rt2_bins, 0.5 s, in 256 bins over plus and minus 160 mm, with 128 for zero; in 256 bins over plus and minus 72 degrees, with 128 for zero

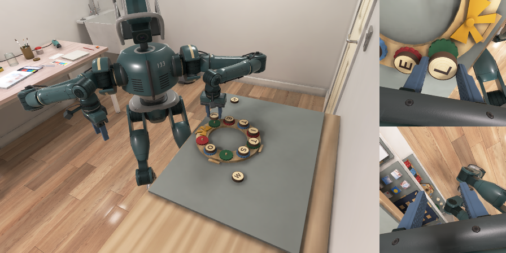R 373 -233 156, 0 0 -100, -84 -54 0, 54. L 288 266 83, -11 7 -99, -52 -86 -1, 45. Base. Camera 1196 -4 760, -78 13 -62, 21 97 -7

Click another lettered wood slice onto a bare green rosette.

0 128 128 128 128 128 128 130 127 130 105 128 128 128 170 128 128 128
